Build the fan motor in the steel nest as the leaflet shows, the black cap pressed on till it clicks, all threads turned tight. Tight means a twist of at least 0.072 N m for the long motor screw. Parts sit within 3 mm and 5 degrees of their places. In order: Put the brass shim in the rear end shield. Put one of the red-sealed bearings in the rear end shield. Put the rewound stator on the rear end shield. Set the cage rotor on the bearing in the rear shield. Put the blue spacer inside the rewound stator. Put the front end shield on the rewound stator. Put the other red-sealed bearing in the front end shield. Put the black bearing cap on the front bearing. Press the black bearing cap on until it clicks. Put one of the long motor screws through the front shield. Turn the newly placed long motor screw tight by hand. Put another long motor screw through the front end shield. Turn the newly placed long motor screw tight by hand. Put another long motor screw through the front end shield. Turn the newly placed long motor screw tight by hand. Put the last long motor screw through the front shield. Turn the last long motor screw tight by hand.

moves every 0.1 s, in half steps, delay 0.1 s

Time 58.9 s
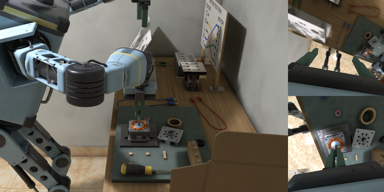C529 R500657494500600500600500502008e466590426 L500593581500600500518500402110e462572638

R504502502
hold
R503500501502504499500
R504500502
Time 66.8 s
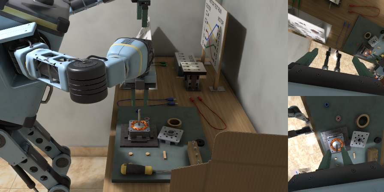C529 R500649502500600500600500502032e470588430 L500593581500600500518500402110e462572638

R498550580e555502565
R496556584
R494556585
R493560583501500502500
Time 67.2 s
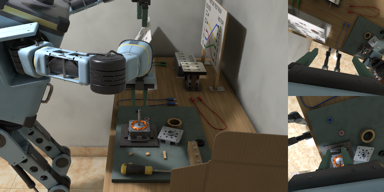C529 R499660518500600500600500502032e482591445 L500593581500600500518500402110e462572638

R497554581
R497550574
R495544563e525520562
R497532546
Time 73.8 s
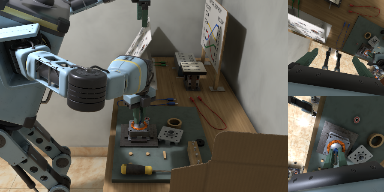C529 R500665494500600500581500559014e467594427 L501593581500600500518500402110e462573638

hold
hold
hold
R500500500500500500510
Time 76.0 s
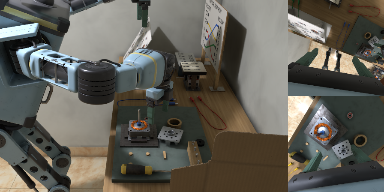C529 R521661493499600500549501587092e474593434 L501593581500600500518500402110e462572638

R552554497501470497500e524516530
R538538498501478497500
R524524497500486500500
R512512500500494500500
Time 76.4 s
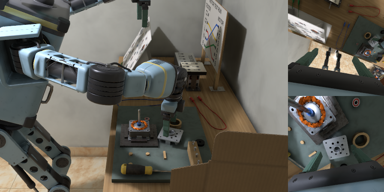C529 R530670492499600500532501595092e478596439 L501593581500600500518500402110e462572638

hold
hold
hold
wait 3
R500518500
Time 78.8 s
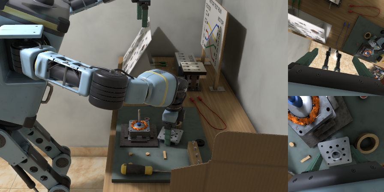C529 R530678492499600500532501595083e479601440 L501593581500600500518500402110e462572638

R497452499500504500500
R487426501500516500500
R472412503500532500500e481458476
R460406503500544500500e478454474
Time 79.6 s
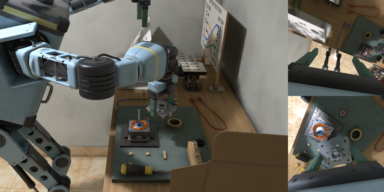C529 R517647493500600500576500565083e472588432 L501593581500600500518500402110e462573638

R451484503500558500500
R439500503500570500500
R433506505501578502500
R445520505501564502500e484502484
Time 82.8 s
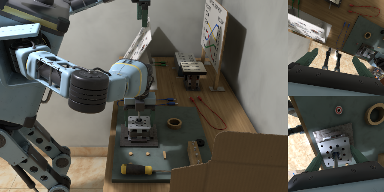C529 R500668494500600499600500503096e468595427 L501593581500600500518500402110e462572638

hold
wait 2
R500480500
R499456498
R499430498
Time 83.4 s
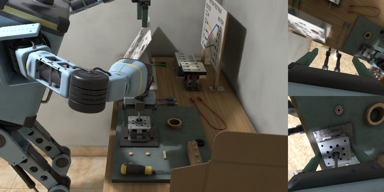C529 R501664494500600500600500503096e467594427 L501593581500600500518500402110e462572638

R500416500
R499422503
R502444508500500500460
R508478525500500500460e518482519
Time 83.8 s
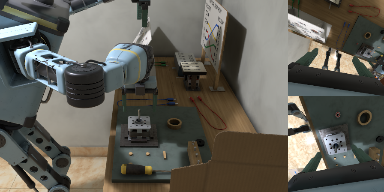C529 R500647495500600500600500503095e466589426 L500593581500600500518500402110e462572638

R513510546501500502460
R516544558501502502460
R519568563500502500472
R520578565
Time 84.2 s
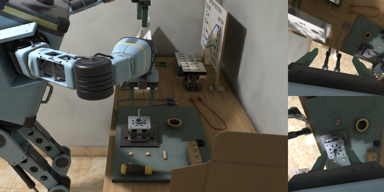C529 R504655507499600500600501502038e475590436 L501593581500600500518500402110e462572638

R518578566e545528561
R516572563e539526563
R514560552
R511546538
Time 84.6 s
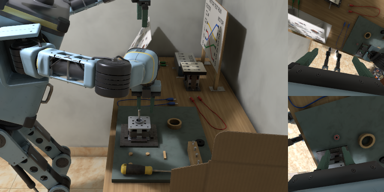C529 R508670520500600499600500502038e484596449 L501593581500600500518500402110e461572638

R507530524
R504512511
hold
hold
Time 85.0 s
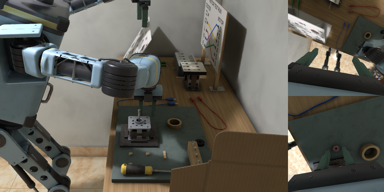C529 R509675523500600500600500502038e486599453 L500593581500600500518500402110e461572638

hold
hold
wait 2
R500514500e503516498 Le503508498
R500528500e503522498
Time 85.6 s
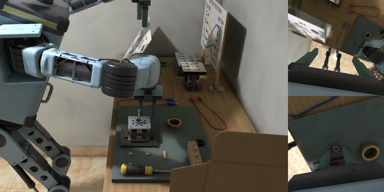C529 R508677523500600500600500502038e486600453 L501593581499600499518500402110e462572638

R500530500
R503518501
R497516499
hold
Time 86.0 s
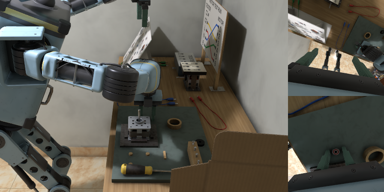C529 R509680523500600500600500502038e486603453 L500593581500600500518500402110e462573638

hold
R500504500500500500462
hold
hold
hold
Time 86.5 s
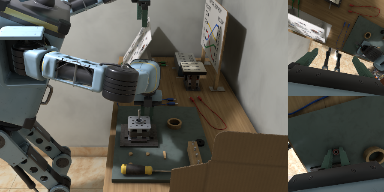C529 R508680523500600500600500502021e486603453 L500593581500600500518500402110e462573638

hold
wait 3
R501478497
R498450492500498500500
R491426473500490500500
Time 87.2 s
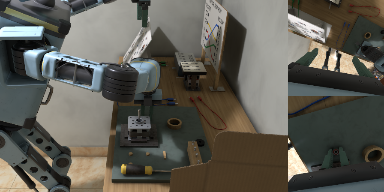C529 R509675522500600500600500502021e486601451 L501593581500600500518500402110e462573638

R479418449500482500500e468456442
R473414435500478500500e457456430
R473420430500476500500e451462433
R474426432498478501500e450470439
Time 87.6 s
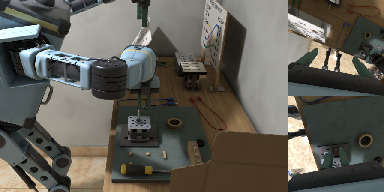C529 R503657510501600500598499518021e477592438 L500593581500600500518500402110e462573638

R475434438498480501500
R481454453498484501500
R488476468499488503500
R495488484500494500500
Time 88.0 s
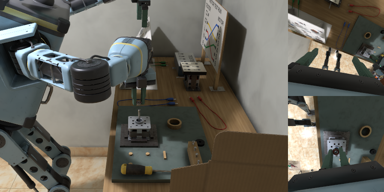C529 R499646498500600500595500531021e468589428 L500593581500600500518500402110e462573638

R498498497500498500500
R500500500
hold
hold
hold
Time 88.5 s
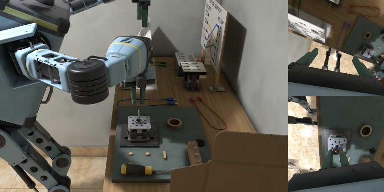C529 R499646498500600500595500531021e468589428 L501593581500600500518500402110e462572638

hold
R505508488
R507514477
R507516480
R505514488
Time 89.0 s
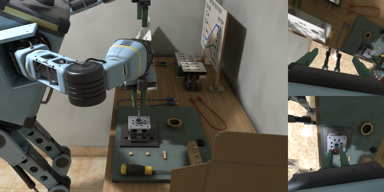C529 R500649495499600500595500531021e466590426 L500593581500600500518500402110e462572638

R502512496
R500510500
R500510500
R500508500
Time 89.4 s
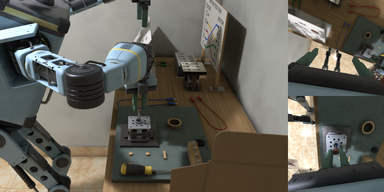C529 R500650494500600500595500531021e466591426 L500593581500600500518500402110e462572638

R500508500
hold
hold
R500500500500500500500
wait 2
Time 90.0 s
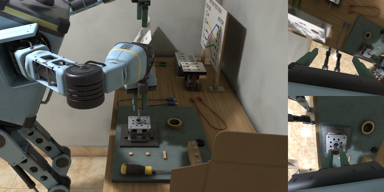C529 R500650494500600500595500531021e466591426 L501593581500600500518500402110e462573638

hold
R500500500500500500510
R500500500500500500509
hold
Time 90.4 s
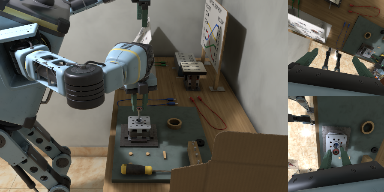C529 R500650494500600500595500531030e466591426 L501593581500600500518500402110e462572638

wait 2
R500496500
R500492500
R500488500
R500488500
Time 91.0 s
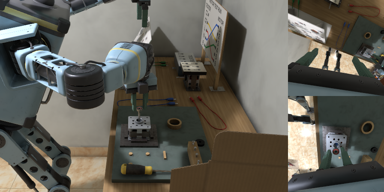C529 R500649494500600500595500531030e466591426 L501593581500600500518500402110e462572638

R500492500
hold
hold
R500500500500500500484
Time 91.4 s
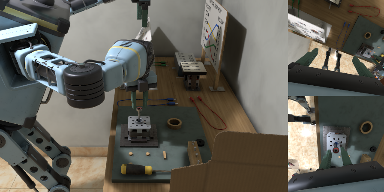C529 R500648495500600500595500531030e466590426 L501593581500600500518500402110e462572638

hold
hold
hold
R500502500
R500508500
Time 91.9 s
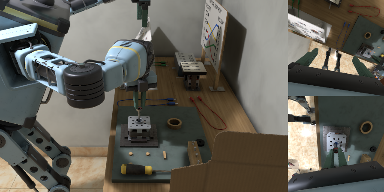C529 R500648495500600500595500531014e466590426 L501593581500600500518500402110e462572638

R499514498
R499516498
R498522497
R498530497
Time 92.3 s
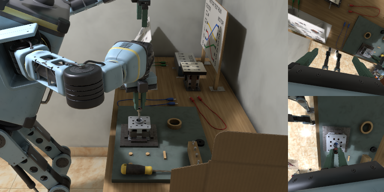C529 R500649494501600500595499531014e465591425 L500593581500600500518500402110e462572638

R498540497
R498546497
R500548496
R499546498
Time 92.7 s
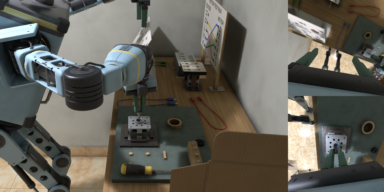C529 R500654494501600501595499531014e466593425 L500593581500600500518500402110e462573638

R499540498
R498532497
hold
hold
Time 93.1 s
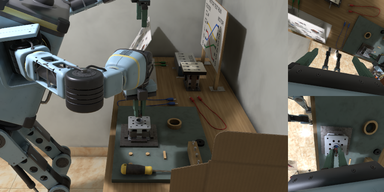C529 R500656494501600501595499531014e466594425 L500593581500600499518500402110e462573638

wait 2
R499526498
R499532498
R499536498
R498538497
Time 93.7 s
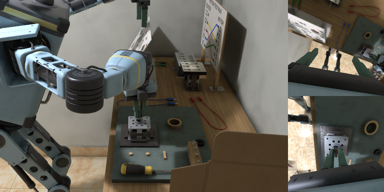C529 R501658495501600501595499531014e466595426 L500593581500600500518500402110e462573638

R498540497
R498540497
R498538497
R498536497
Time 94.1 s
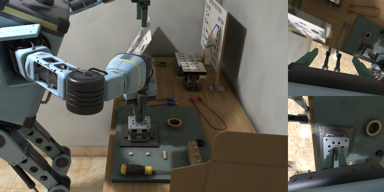C529 R501661495501600501595499531014e466596426 L500593581500600500518500402110e462572638

R498536497e504504502
hold
hold
hold
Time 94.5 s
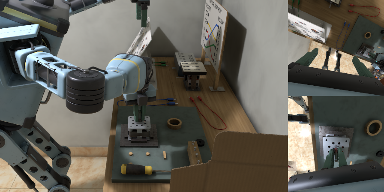C529 R501661494501600500595499531014e467595426 L500593581500600499518499402110e462573638

hold
R497514495
R497488495
R498450497
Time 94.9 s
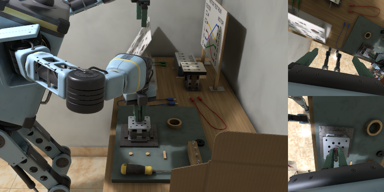C529 R500661494500600500595500531014e466595426 L500593581500600499518500402110e462573638

R500416500
R503420501
R513444499498500501539
R536482495e511488510
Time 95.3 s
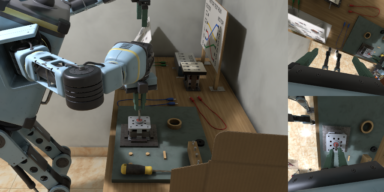C529 R501646494500600500595500531014e466590426 L500592581500600500518500402110e462573638

R558512492500502500500e516498516
R574534487e520508518
R584546485e527512526
R587552486500502500500e534518534
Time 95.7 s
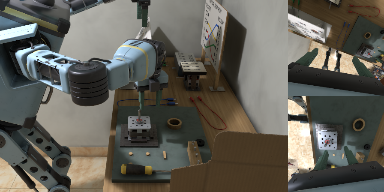C529 R517650491500600500595500530053e470591430 L500593581500600500518500402110e462572638

R590550487e532516535
R590550487
R587550486
R587554486500502500500
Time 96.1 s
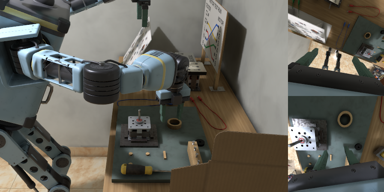C529 R534660489499600500596500529053e478595439 L500593581500600500518500402110e462572638

R589550485
R581546487499502498500
R568540490
R552530493
